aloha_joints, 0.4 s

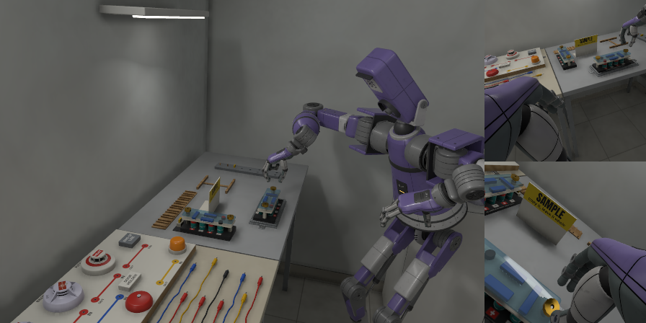R joints 123 85 -102 140 47 -86 93, 412 -330 944, 2 -1 -100, 83 -56 2, 33, tips 14 23 124, 24 71 125, 6 71 126, -10 41 64. L joints 106 96 -66 115 130 -72 -14, 361 297 1062, -27 -32 -91, -76 65 0, 96, tips 15 12 123, 21 -106 124, 4 -106 125, -13 -107 122. Torso joints 402. Base. Camera 1233 985 1582, -42 -84 -35, -90 43 5
[1.852, 1.679, -1.146, 2.006, 2.271, -1.257, -0.253, 1.00, 0.015, 0.012, 0.123, 0.021, -0.106, 0.124, 0.004, -0.106, 0.125, -0.013, -0.107, 0.122, 2.151, 1.484, -1.773, 2.447, 0.814, -1.500, 1.615, 0.35, 0.014, 0.023, 0.124, 0.024, 0.071, 0.125, 0.006, 0.071, 0.126, -0.010, 0.041, 0.064, 0.402, 0.000, 0.000, 0.000]

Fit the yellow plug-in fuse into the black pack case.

[1.853, 1.679, -1.146, 2.006, 2.271, -1.257, -0.253, 1.00, 0.015, 0.012, 0.123, 0.021, -0.106, 0.124, 0.004, -0.106, 0.125, -0.013, -0.107, 0.122, 2.154, 1.484, -1.768, 2.448, 0.822, -1.505, 1.611, 0.40, 0.015, 0.014, 0.126, 0.023, 0.082, 0.127, 0.006, 0.060, 0.118, -0.010, 0.040, 0.066, 0.402, 0.000, 0.000, 0.000]
